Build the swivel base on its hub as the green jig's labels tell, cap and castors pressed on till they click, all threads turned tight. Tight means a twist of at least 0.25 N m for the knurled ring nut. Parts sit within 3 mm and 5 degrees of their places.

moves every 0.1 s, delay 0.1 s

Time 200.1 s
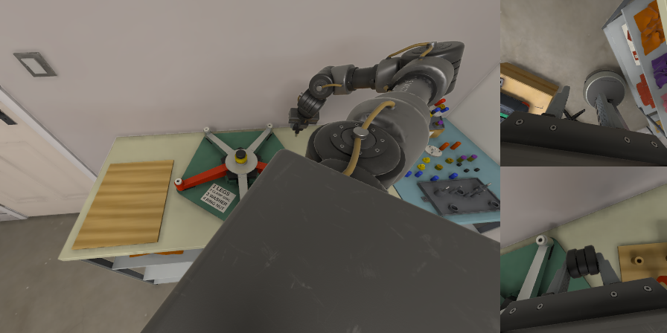C552 R545642421501588548600500498045e590551363 L385628213500600500563500578051e369536160 E443552

R427495512500493500500
R427495512500492500500
R427495512500492500500
R427495512501492500500
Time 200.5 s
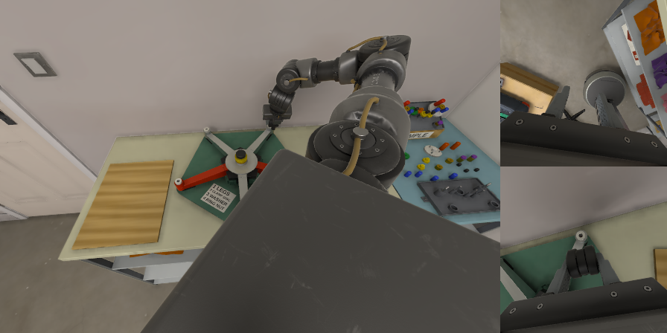C552 R518640426497588548600500508045e570553375 L385628213500600500563500578051e369536160 E443552

R428495512501493500500e440501522
R428495511501493500500e440498519
R427494512500492500500
R428495512500492500500
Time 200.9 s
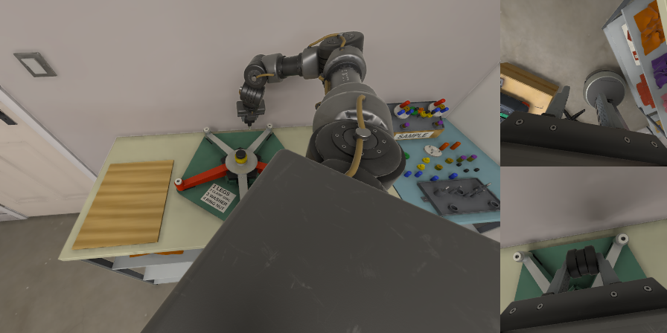C552 R490639430492588548599500517045e547553382 L385628213500600500563500578051e369536160 E443552

R428495512500492500500
R428495511501493501500
R428496511500493501500e434501498
R432500511500493500500e433503493
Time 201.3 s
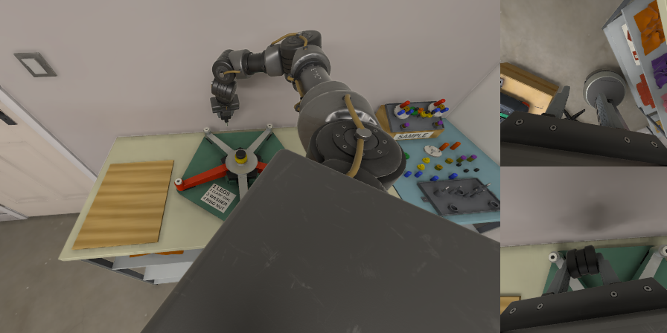C552 R463637435487588546596500527045e523555383 L385628213500600500563500578051e369536160 E443552

R439505510501493500500e437506490
R461513506
R483518503
R499513501
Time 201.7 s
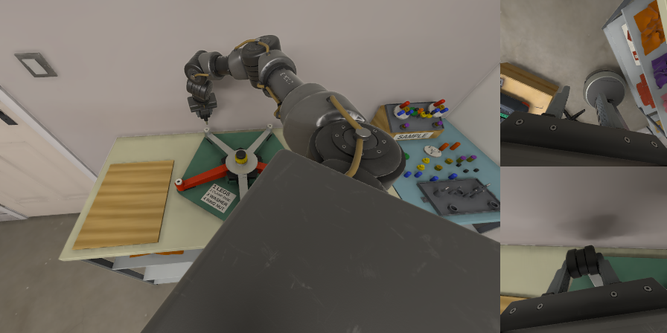C552 R444640438484588546594499534045e506557380 L385629213500600500563500578051e369536160 E443552

hold
R502501500
hold
hold
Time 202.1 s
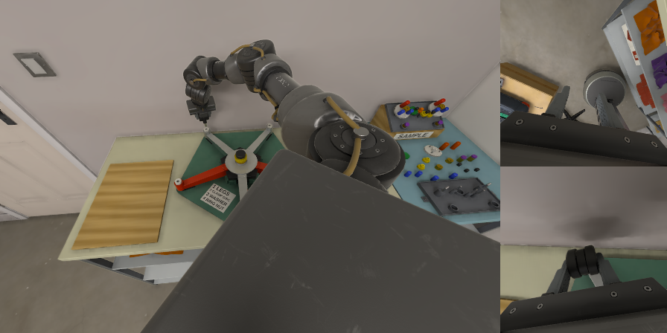C552 R443643438484587546594500534045e505559380 L384628213500600500563500578051e368536160 E443552

hold
hold
hold
hold
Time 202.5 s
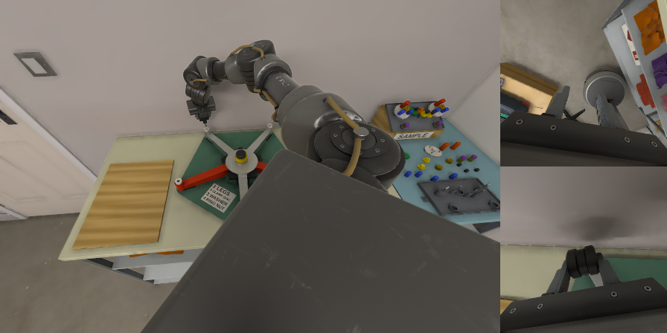C552 R443643438484587546594500534045e505559380 L385628213500600500563500578051e369536160 E443552

R501507501
R501514501501500501500
R501517501
R501514500
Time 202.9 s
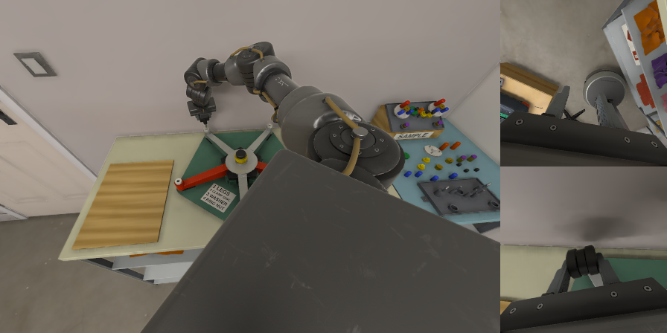C552 R444646438483587546594500534045e505561380 L385628213500600500563500578051e369536160 E443552

R500512500
R501512500
R500513500
R500512500
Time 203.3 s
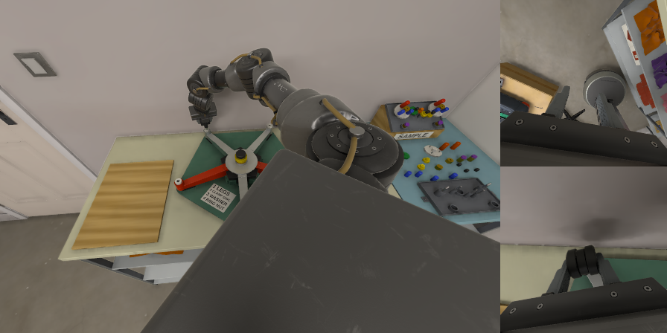C552 R444651438483587546594501534045e504564379 L385628213500600500563500578051e369536160 E443552

R500508500
hold
hold
R501505500500499499500
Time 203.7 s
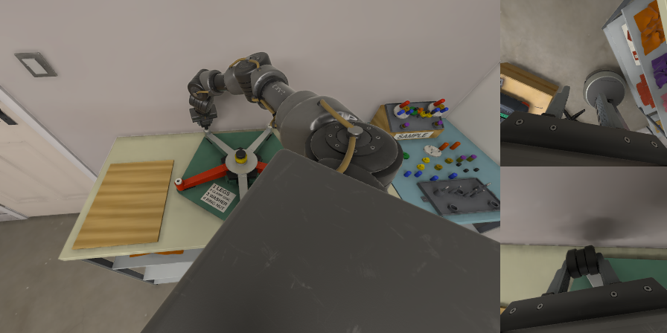C552 R443653439483587546594501534045e503565379 L385628213500600500563500578051e369536160 E443552

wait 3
R501510500
R501515500
R501519500
R501522500
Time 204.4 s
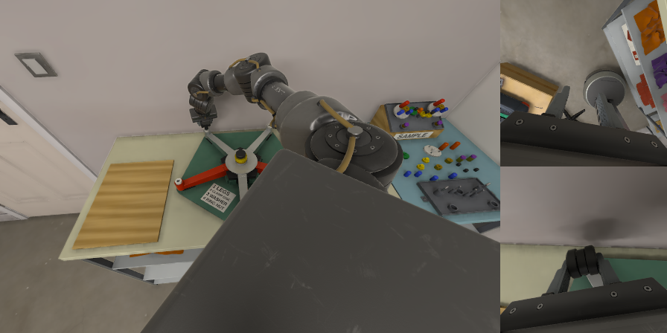C552 R443653439483587547594501534045e502566379 L384628213500600500563500578051e368536161 E443552

R501523500
R501522500
R501515500
R502507500
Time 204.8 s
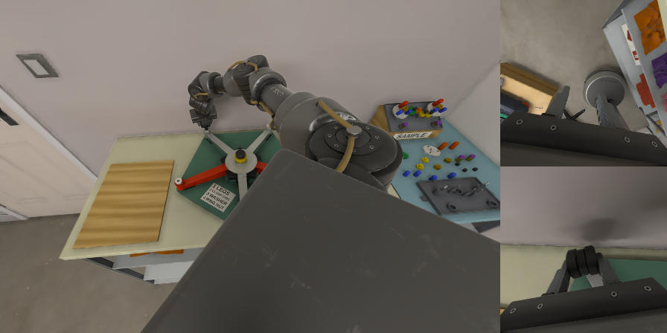C552 R442653440482586548594500534046e502567380 L384629214500600500563500578051e368537162 E443552

R502501500e502494502
R502496500e500493502
R502495499
hold
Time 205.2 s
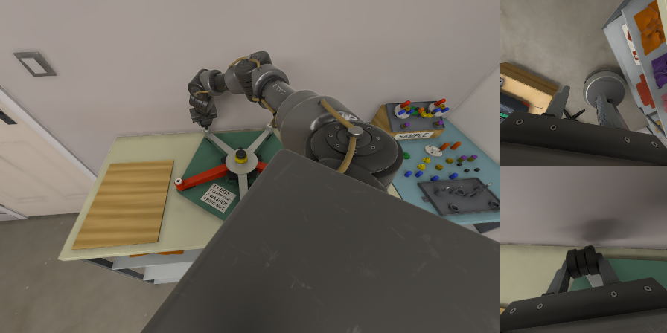C552 R444653438483587547594501534045e504565378 L385628213500600500563500578051e369536159 E443552

hold
R501495499
hold
R501496500
R502498501
R502499501
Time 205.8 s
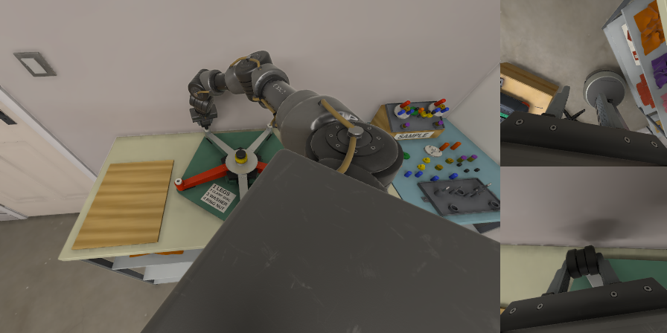C552 R444653438483587547594501534045e504565378 L385628213500600500563500578051e369536160 E443552

hold
hold
R501499500500499499517
hold
hold
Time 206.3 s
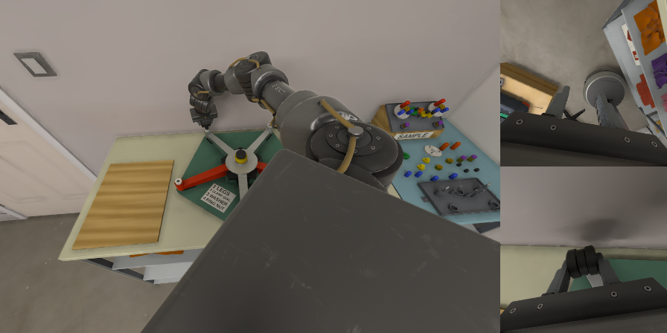C552 R444653439483587547594500533054e504565378 L385628213500600500563500578051e369536160 E443552

hold
R500498500
R500484500
R501468497
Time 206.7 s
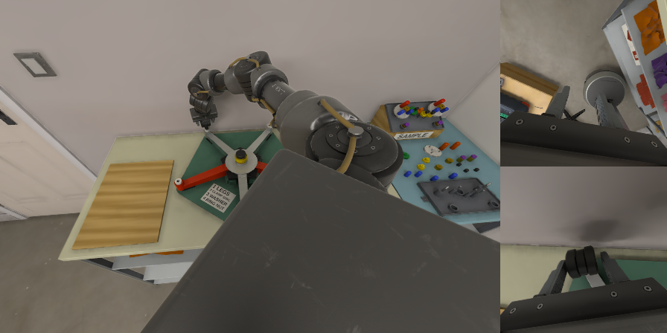C552 R444652439483587547594500534062e504564379 L385628213500600500563500578051e369536160 E443552

R506457481
R511459464e532471510
R513475459
R512493465
